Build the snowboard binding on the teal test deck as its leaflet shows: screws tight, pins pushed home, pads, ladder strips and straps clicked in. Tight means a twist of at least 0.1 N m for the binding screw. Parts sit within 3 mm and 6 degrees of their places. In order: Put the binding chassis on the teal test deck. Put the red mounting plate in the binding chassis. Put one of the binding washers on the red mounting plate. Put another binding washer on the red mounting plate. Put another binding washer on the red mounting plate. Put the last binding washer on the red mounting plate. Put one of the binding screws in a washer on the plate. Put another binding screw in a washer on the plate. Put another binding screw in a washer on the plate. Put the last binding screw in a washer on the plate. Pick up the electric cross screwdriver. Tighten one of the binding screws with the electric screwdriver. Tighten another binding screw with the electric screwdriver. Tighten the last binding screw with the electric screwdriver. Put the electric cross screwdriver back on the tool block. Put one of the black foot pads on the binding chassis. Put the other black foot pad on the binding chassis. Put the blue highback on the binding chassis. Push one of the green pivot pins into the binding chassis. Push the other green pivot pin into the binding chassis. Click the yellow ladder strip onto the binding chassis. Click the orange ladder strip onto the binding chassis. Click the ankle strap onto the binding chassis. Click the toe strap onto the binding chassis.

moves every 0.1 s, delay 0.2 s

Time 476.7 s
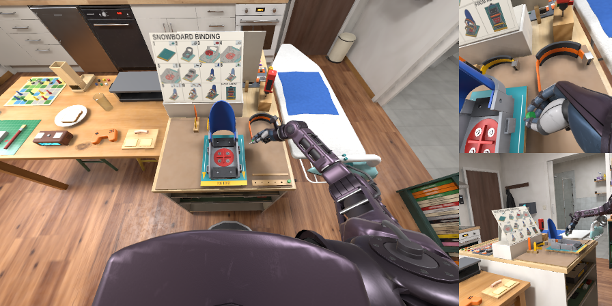C559 R534649353420556481519555582008t512530605i520551605m505551605r491535547l482536543e584602277 E502560

R495503508496507517500
R495504506496506517500
R496504505496506517500
R496504505496506517500
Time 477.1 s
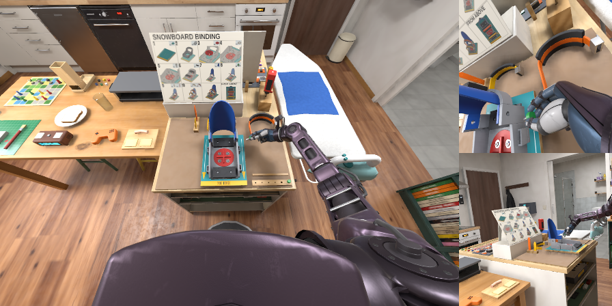C559 R532650357406533488512564576008t512530605i520551605m505551605r491535547l482536543e578605279 E502560

R494504504496506516500
R491503502497504513500
R486502500498503508500
R483500499
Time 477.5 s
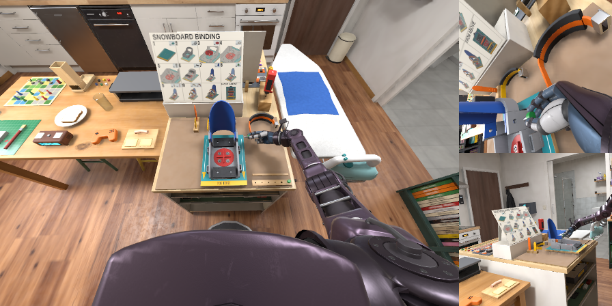C559 R530651360400508495502570572008t512530605i520551605m505551605r491535547l482536543e570607282 E502560

R488500499
R495499499
hold
R499500499
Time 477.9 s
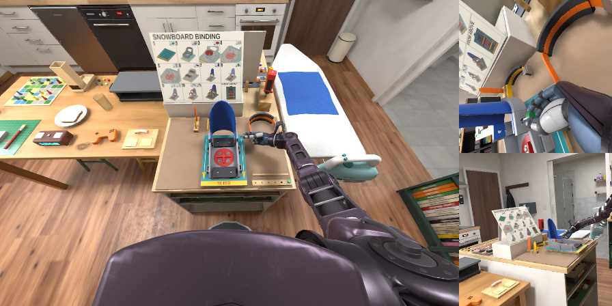C559 R525651360400500498499571570008t512530605i520551605m505551605r491535547l482536543e567608283 E502560

hold
R497501499
R496501499
R495501499501500500500
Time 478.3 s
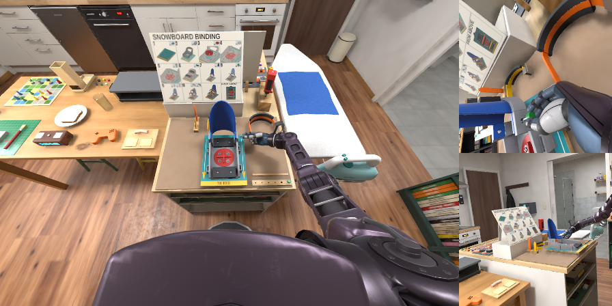C559 R524651360400500498499571570008t512530605i520551605m505551605r491535547l482536543e566608282 E502560

R495501499
R495501499
R494500499
R493499499
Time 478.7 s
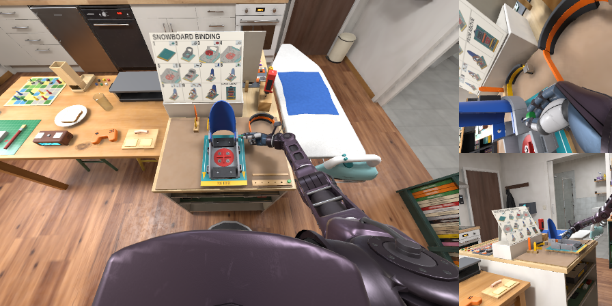C559 R523652360400500498499570571008t512530605i520551605m505551605r491535547l482536543e565609282 E502560

R493500499
R495500499
Rt500513495r500501500
hold
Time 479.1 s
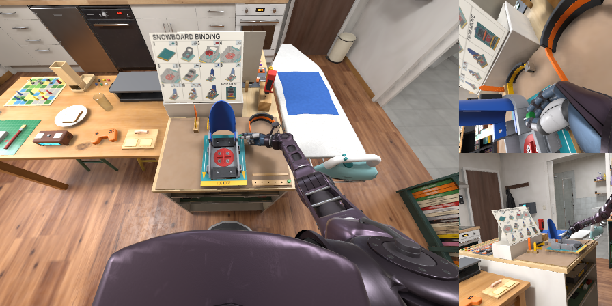C559 R521652360400500498499570571008t512530605i520550605m505550605r491535547l482536543e564609282 E502560

hold
R496500499t501515495
R493500499t501511496i499495498m500494497
Rt500504499i500498499m500498499
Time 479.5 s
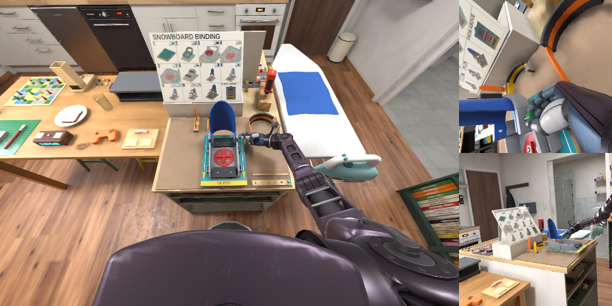C559 R520652360400500498499570571008t511530604i520550605m505551605r491536547l482536543e564609282 E502560

Rt500499500i500501500m500501500
Rt500497500i500504500m500504500
Rt500495500i500506500m500505500
Rt501488499i500512500m500511500r500498502l500498502
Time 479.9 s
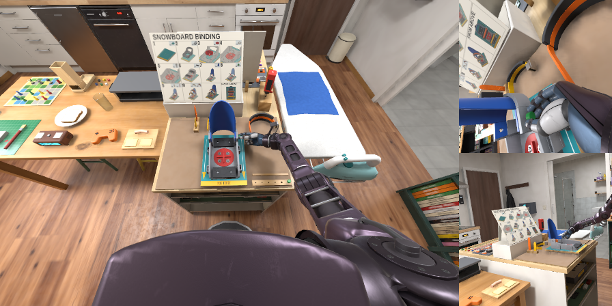C559 R519652360400500498499570571010t512528605i521551605m505551605r491536547l482536543e564610282 E502560

Ri500508500m500508500r500498503l501497503
Rt501493500r500498505l500499503
Rt500498500i499500500m501501500l501499503
Rl500500504
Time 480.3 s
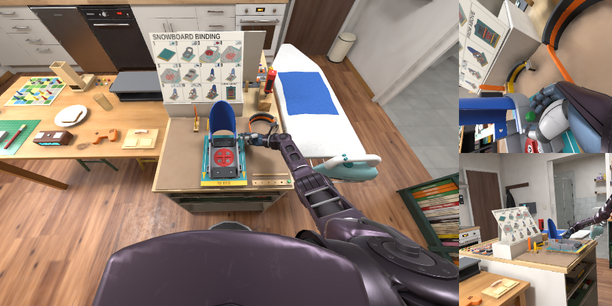C559 R519652360400500498499570571031t512518604i520561605m505561605r491534549l482533545e564610282 E502560

Rr500500502
R503499500l500500503
R507499500r500500502
R509499499r500500502
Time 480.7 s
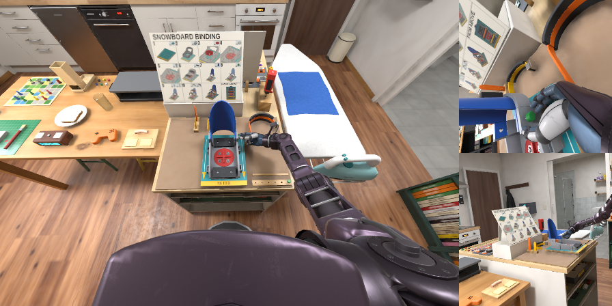C559 R519652360400500498499570571032t512517604i520561605m506561605r491534553l482533549e564610282 E502560

R508499499
R505499499
hold
hold
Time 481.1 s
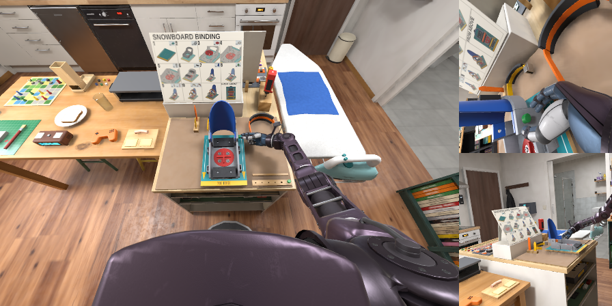C559 R523652360400500498499570571032t512517604i520561605m506561605r491534555l482533550e565609282 E502560

Rt500505500i500496500m500495500
hold
Rm500495500
Rt500504500i500496500m500495500
Rm500495500
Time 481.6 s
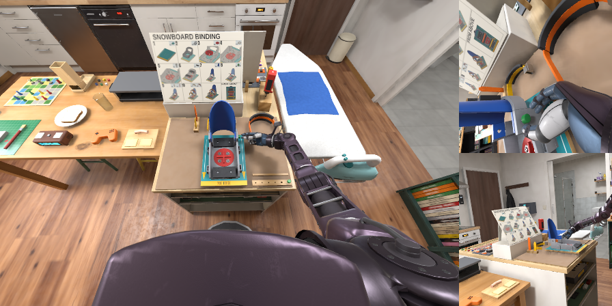C559 R523652360400500498499570571025t512520604i520558605m506558605r491534555l482533550e566609282 E502560

Rt500503500i500496500m500495500
Rt500503500i500496500m500495500
Rt500504500i500496500m500495500
Rt500504500i500496500m500495500
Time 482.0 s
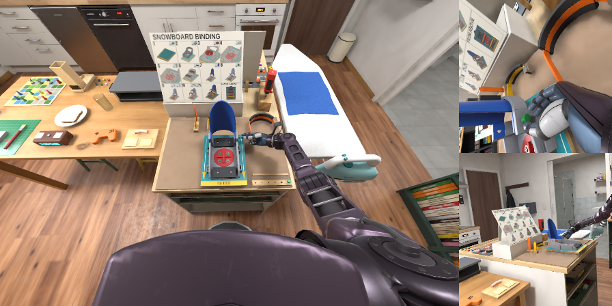C559 R523652360400500498499570571017t513524604i520554605m506552605r491534555l482533550e566609282 E502560

Rt500504500i500496500m500495500
Rt500504500i500496500m500494500
Rt500504500i500496500
Rt500504500i500496500
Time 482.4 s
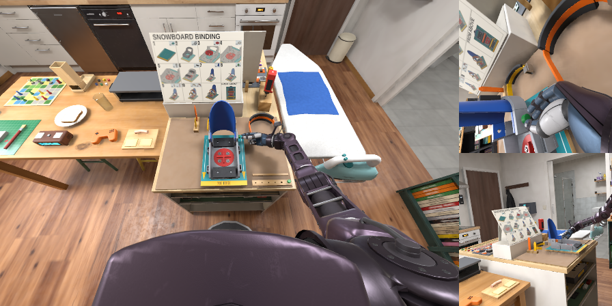C559 R523652360400500498499570571007t513528604i520550605m506546605r491534555l482533550e566609282 E502560

Rt500504500i500496500
Rt500504500i500496500
Rt500504500
Rt500504498i500498499m499497498
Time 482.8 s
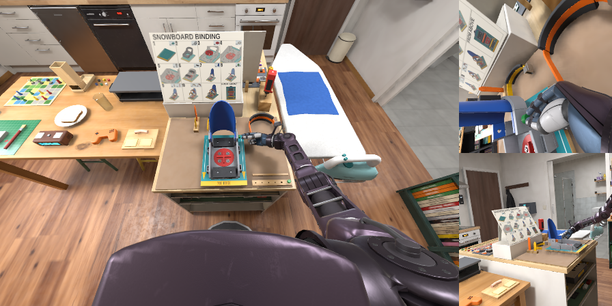C559 R523652360400500498499570571000t513533604i520545605m506542606r491534555l482533550e566609282 E502560

Rt501510496i499496498m499495497r500500498l501500498
hold
Rt500504499i499498500m500498499r500500497
Rl500500498
Rr500500498l500500498
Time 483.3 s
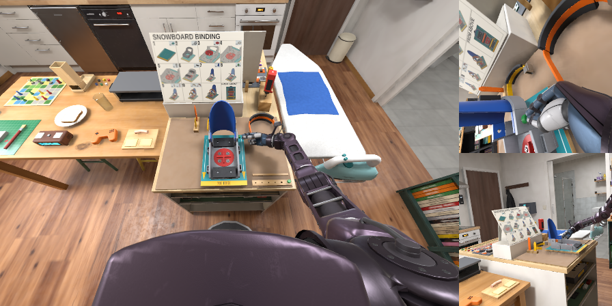C559 R523652360400500498499570571000t513536604i520542605m505541605r492534553l482533549e566609282 E502560

Ri500498499r500501498
Rr500501499l500501499
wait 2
R496499498
R493499498
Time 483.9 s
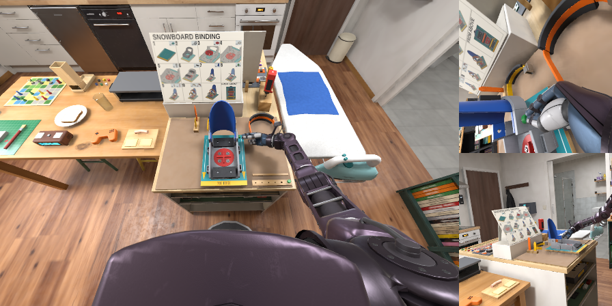C559 R523652360400500498499570571000t513535604i520542605m505541605r492534551l482534546e566609282 E502560

R493500499
R493500500
R493499500
R493499499
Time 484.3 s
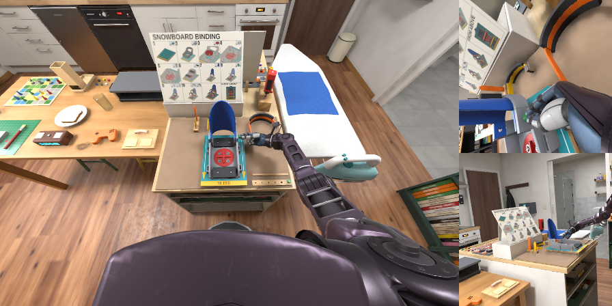C559 R521652360400500498499570571000t513535604i520542605m505541605r492534551l482534546e565609282 E502560

R492499498
R490499498
R490499498
R490499498
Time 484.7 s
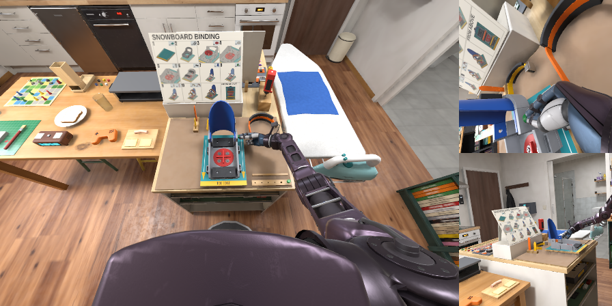C559 R520652360400500498499571571000t513535604i520542605m505541605r492534551l482534546e564610281 E502560

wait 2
R494498498t501510496i499497499m500496498
R497498498t502515494i498495498m499494497r500501499l500500499
R501499498r500501498l500500498
R505499498
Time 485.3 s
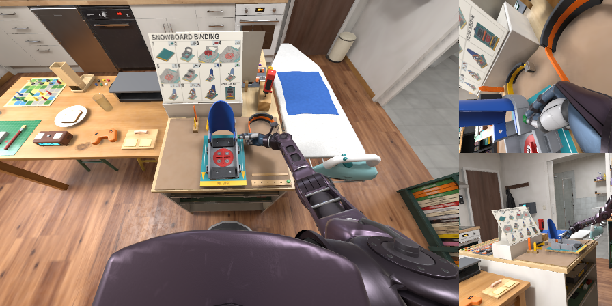C559 R519652360400500498499571571000t513535604i520541605m505541605r492534551l482534546e563610281 E502560

R514499499r500501498l500501498
R522499500t502512495l500500499
R528499496502498499500t501505498i500500499m501500499r500499500l501500500
R529499489504496497500t501492500i501510500m501511500r500500502l500500502
